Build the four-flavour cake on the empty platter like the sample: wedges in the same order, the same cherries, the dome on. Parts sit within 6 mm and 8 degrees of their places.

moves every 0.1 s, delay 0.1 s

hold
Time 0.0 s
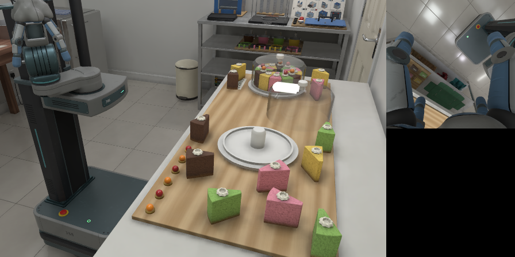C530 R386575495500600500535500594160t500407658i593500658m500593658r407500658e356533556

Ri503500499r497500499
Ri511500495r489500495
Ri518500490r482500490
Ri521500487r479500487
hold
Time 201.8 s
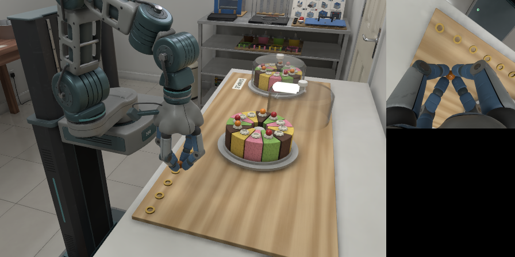C530 R502613416500600499551500586014t500484658i516500657m500517658r483500657e441523449

R557488536500494500500
R557493536500494500500
R557497536500494500500
R557499536501495500500e543510501
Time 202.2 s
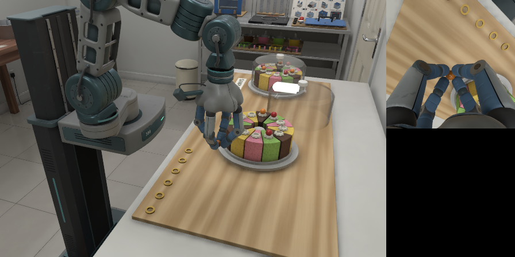C530 R526610432499600499543501590014t500484658i516500657m500517658r483500657e457525450

R557499536501495499500
R556498536500495499500
R557497536500495499500
R552498533500496500500
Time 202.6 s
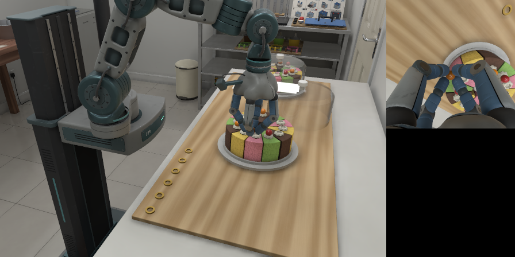C530 R546609445500600500537500593014t500484658i516500657m500517658r483500657e476529453

R546499529500497499500
R536502523500498499500
R526505517
R513504508
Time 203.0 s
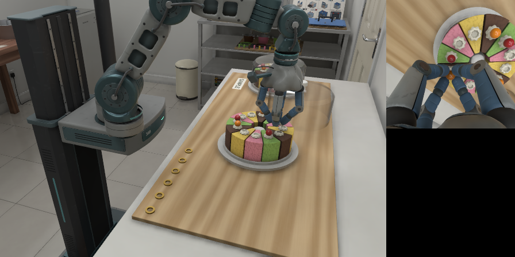C530 R562610455499600500535501594014t500484658i516500657m500517658r483500657e491534457

R504501503
hold
hold
R500500499
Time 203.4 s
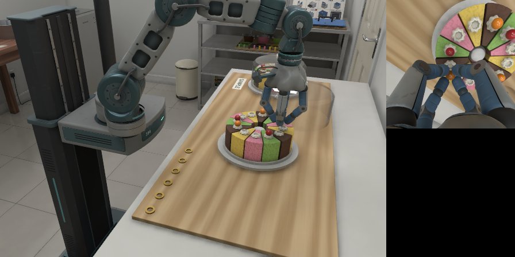C530 R563610456500600500535500594014t500484658i516500657m500517658r483500657e492534457

hold
hold
R500500499
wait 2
Ri496500498r501500500
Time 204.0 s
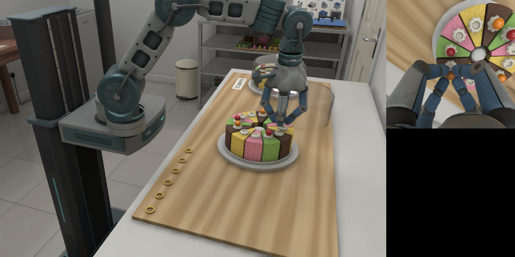C530 R563610456500600500535500594014t500484658i516500657m500517658r483500657e492534457

hold
hold
R500507500
R499515500
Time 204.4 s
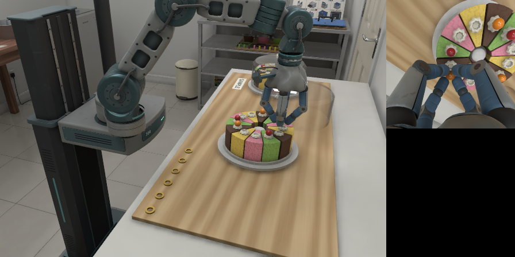C530 R563612456500600500535500594014t500484658i516500657m500517658r482500657e492534457

R499518500
R499515500
R500508501
Ri497500499m500496499
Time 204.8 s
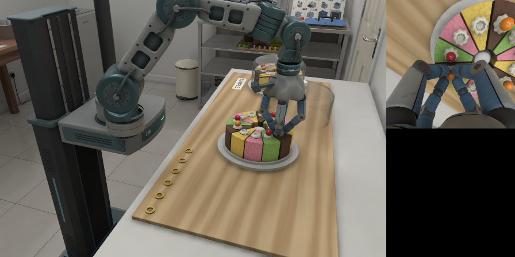C530 R563617456500600500535500594014t500484658i516500657m500517658r482500657e493535457

Rt500501500i499500500m500499500r501500500
Rt500499500i501500500m500501500r499500500
Rt500497500i503500500m500503500r496500500
Rt500495500i505500500m500505500r495500500
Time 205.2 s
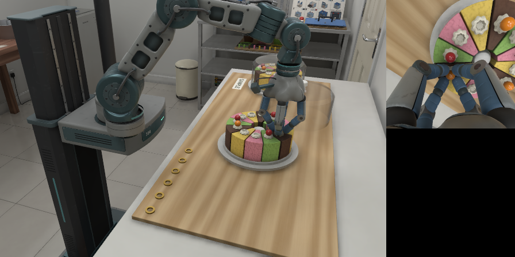C530 R563617456500600500535500594017t500482658i517500658m500518658r481500657e493535457

Rr496500500
Rt500497500i503500500m500503499r499500500
hold
hold
hold
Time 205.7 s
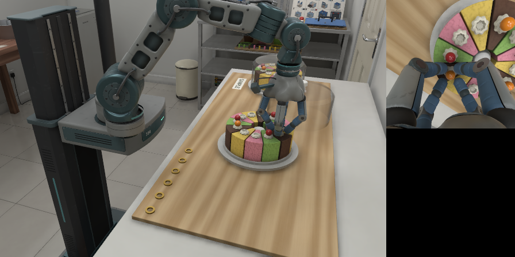C530 R563617456500600500535500594025t500478658i522500658m500523657r478500657e493535457

hold
hold
hold
R500500501
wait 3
R502488502t500494500i506500500m500505500r494500500
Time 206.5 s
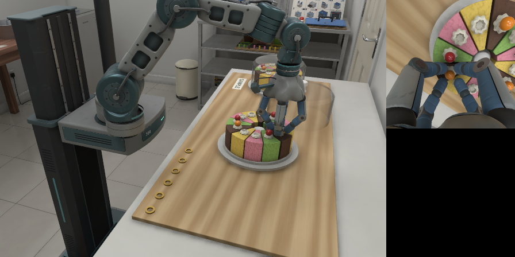C530 R563617456500600500535500594026t500478658i522500658m500523657r478500657e493535457

R504476507t500489500i511500500m500510500r489500500
R510467521500499500500
R518466535500498500500e514502515
R526472549500497500500
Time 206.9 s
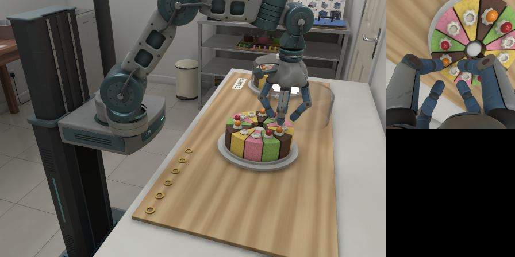C530 R567605464500600500533500594045t500468658i531500658m500531657r468500657e495534461

R530479558500496501500
R533487564500496501500
R534493566500496500500e540517538
R533497564500496499500e540526537
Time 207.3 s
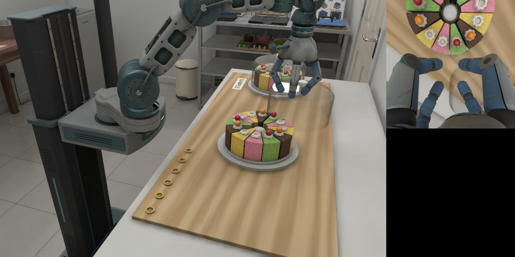C530 R580598489499600500528500596046t500467658i532500658m500532658r467500657e510539475

R531498561500496499500e540527538
R530499558500496500500
R530499556500497500500
R525501548500498499500
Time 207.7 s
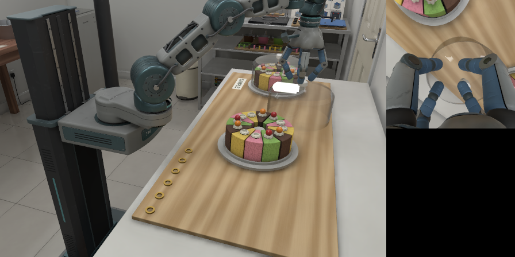C530 R594598516499600500523500597046t500467658i532500658m500532658r467500657e526549492

R518503535500499499500
R509502518
R504501506
hold
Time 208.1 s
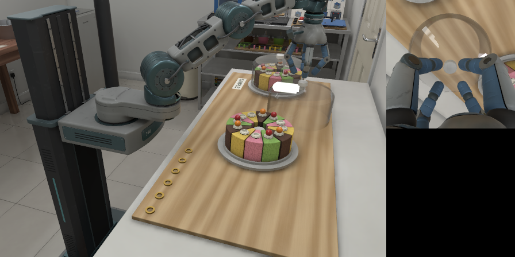C530 R597598524500600500522500598046t500467658i532500658m500532658r467500657e531553501

hold
hold
R500508500
R501517500
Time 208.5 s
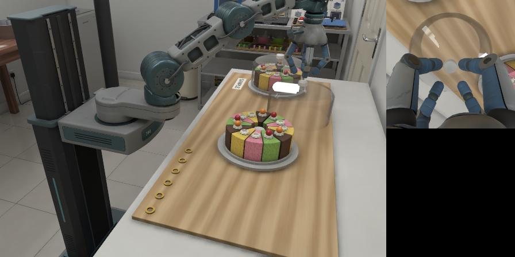C530 R597601523500600500522500597046t500467658i532500658m500532658r467500657e531553501

R501523500
R501524500
R500521500
R500517500
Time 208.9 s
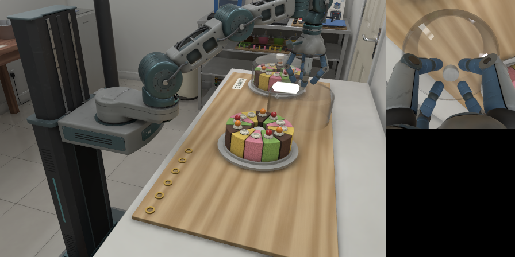C530 R598610523500600500522500597046t500467658i532500658m500532658r467500657e531555499

R500509500
R500503500
R500500500
Rt500506500i495500500m500495500r504500500
hold
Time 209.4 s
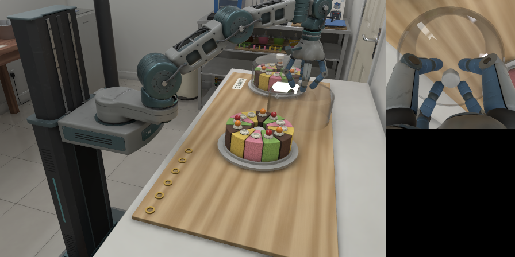C530 R598611523500600500522500597046t500467658i532500658m500532658r467500657e530555499

Rt500506500i495500500m500495500r504500500
Rt500506500i495500500m500495500r504500501
Rt500506500i495500500m500495500r504500501
Rt500506500i495500500m500495500r505500500
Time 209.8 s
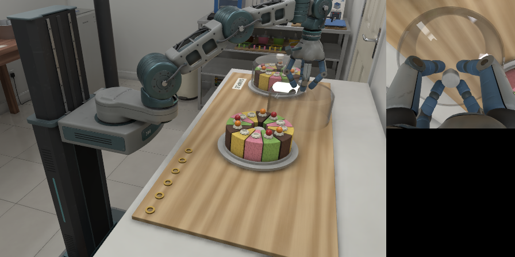C530 R598611523500600500522500597032t500475658i526500658m500526658r472500658e530555499

Rt500501500i495500500m500495500r506500500
Ri499500500m500499500r506500500
Rt500500499m500500499r503500500
Rt500506498i494500498m500494498r504500498
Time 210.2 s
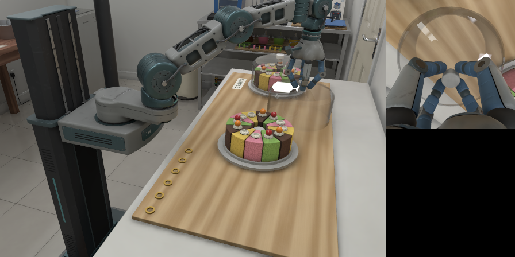C530 R598611523500600500522500597028t500477658i524500658m500524658r477500658e530555499

Rt500509497i490500496m500490496r507500496
Rt500507498i491500497m500492497r506500497
Rr506500497
Ri493500497
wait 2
R500490500
R499479499e498487506
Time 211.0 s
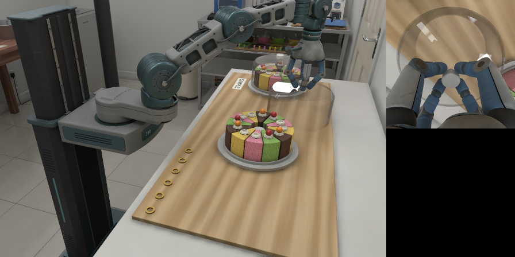C530 R597611523500600500522500597026t500478658i523500658m500523658r477500658e530555499

R497467496500502500500e495480506
R493460493500505500500t500506497i492500496m500492496r507500496e493476504
R488457486500508500500t500507497i491500496m500491496r508500496e489477497
R482458480500509500500i490500495m500490496r509500496
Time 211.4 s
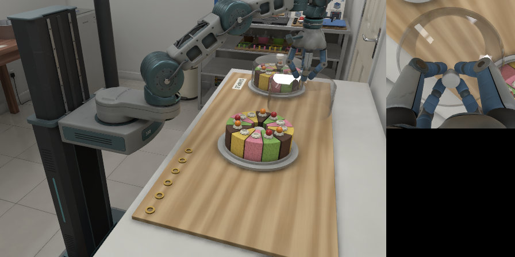C530 R595595520500600500528500596026t500478658i523500658m500523657r477500657e527546500

R477463474500511500500t500507497
R474469469500512500500
R471476466500512500500i490500496
R469481464500513501500
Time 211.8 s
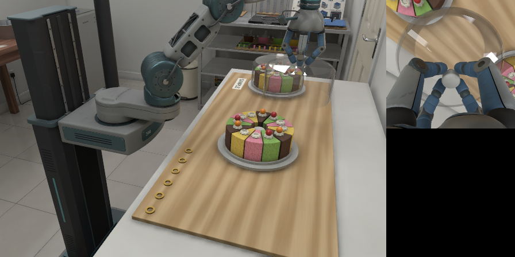C530 R586583510501600500542500591025t500479658i522500657m500523657r478500657e517536491

R468486463500513501500
R467491463500513501500
R466496462500513501500
R467499461500512500500
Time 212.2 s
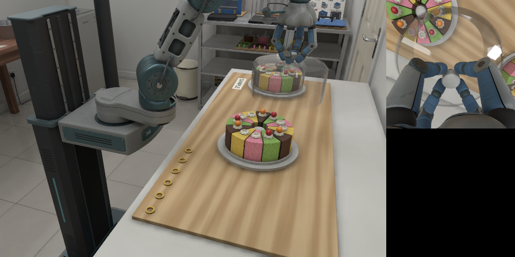C530 R571579493500600500560500580025t500479658i522500657m500523657r478500657e502528479

R467501461500511500500
R467502462500510501500
R469503465500509501500
R473504469500507501500
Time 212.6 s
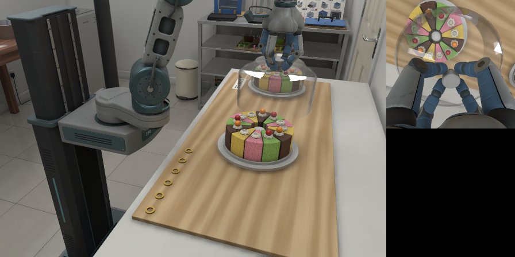C530 R559580478500600500570500571025t500479658i522500657m500523657r478500657e487524470

R479505476500504500500e478495493
R485506483500502500500
R492504492
hold
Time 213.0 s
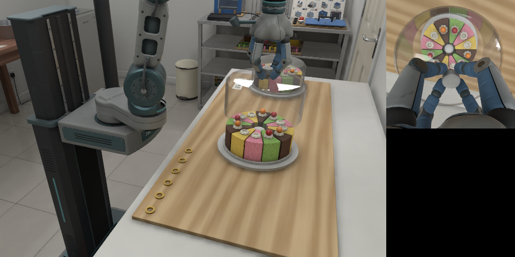C530 R552582469501600500574500567025t500479657i522500657m500523657r478500657e479523468

R500500499
hold
hold
R500506500
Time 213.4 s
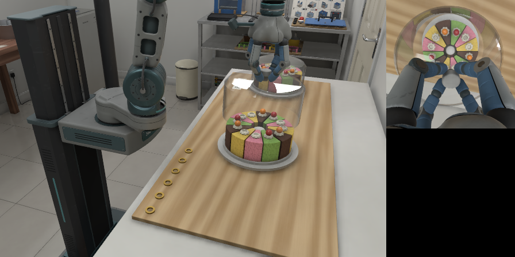C530 R551582469500600500574500567025t500479657i522500657m500523657r478500657e479523468

R500514500
R500520500
R500523500
R500524500
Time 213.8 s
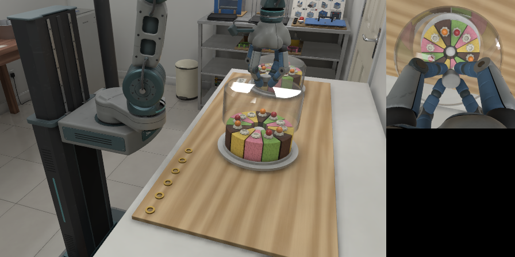C530 R551590469500600500574500567025t500479657i522500657m500523657r478500657e479523467

R500525500
R499525500
R499524500
R500522500
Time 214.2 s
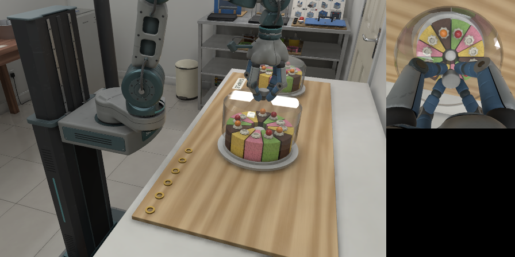C530 R551600469500600500574500567025t500479657i522500657m500523657r478500657e480523467

R500520500m501490496
R500516500
R499510500
R499505500
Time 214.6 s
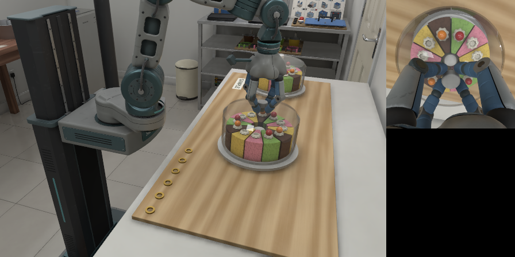C530 R551608469500600500574500567024t500479657i522500657m500523657r478500657e482523467

Rt500504499i493500497m501493497r506500498
Rt500501499i498500499m500498499r502500499
Rt500499500i501500500m500501500r499500500
Rt500497500i504500500m500504500r497500500
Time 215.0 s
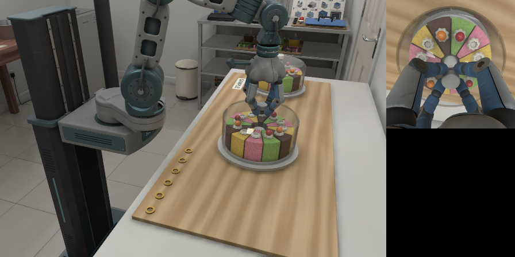C530 R551609469500600500574500567026t500478657i522500657m500523658r477500657e482523467

Rt500495500i505500500m500505500r495500500
Rt500486500i513500500m500513500r487500500
Rm500509500r490500500
Rt500492500i507500500
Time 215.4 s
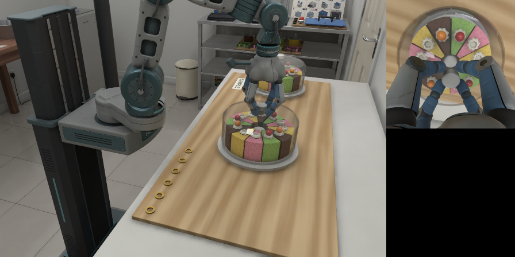C530 R551608469500600500574500567047t500467658i533500658m500533658r467500657e482523467

Rt500499500r498500500
hold
hold
hold
R499489500
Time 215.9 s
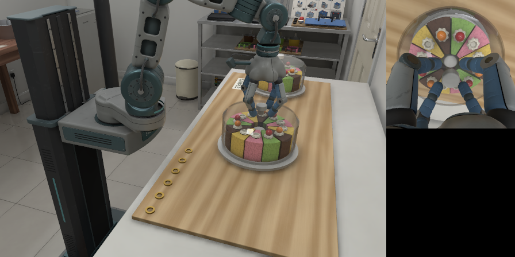C530 R551608469500600500574500567050t500466658i535500658m500535658r465500657e482523467

R496477501
R486467505500499500500
R475464510500498501500
R461467515500497501500
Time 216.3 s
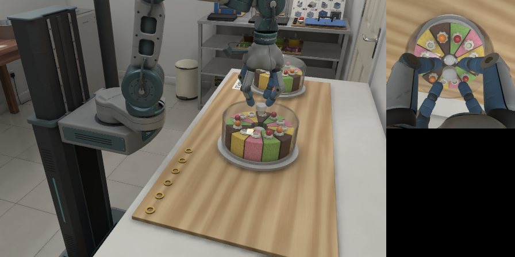C530 R544594472500600500573500568050t500466658i535500658m500535658r465500657e474522467

R449474520500497501500
R439485523500497501500
R436493524500496501500
R441499522
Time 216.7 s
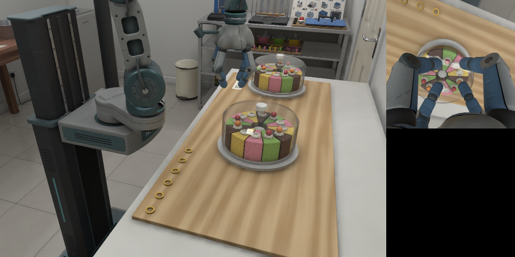C530 R523589480501600499570500571050t500466658i535500658m500535658r465500657e452524463

R449500519501497501500e464513477
R461501514
R472501509
R486501506
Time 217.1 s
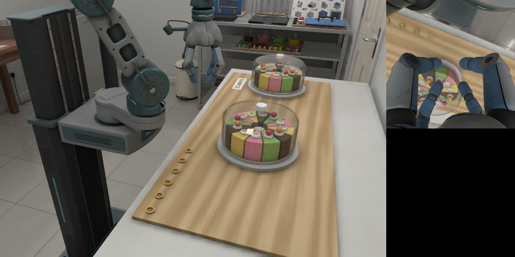C530 R506589485501600500568499573050t500466658i535500658m500535658r465500657e441529453

hold
hold
hold
hold
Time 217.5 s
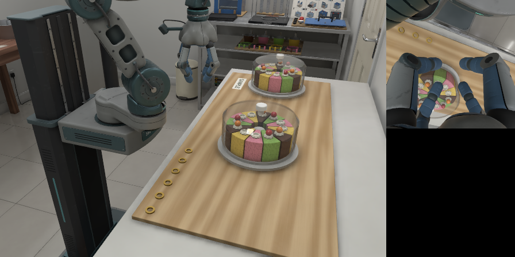C530 R505589486500600500568500573050t500466658i535500658m500535658r465500657e440529453

hold
hold
hold
hold
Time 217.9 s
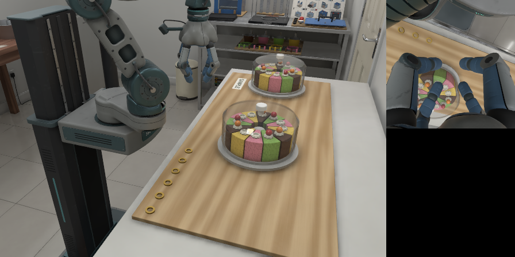C530 R505589486500600500568500573050t500466658i535500658m500535658r465500657e440529454

hold
hold
hold
hold
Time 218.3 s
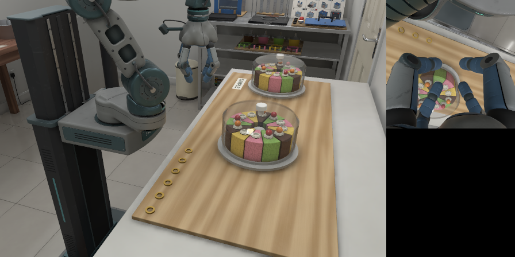C530 R505589486500600500568500573050t500466658i535500658m500535658r465500657e440529454

done
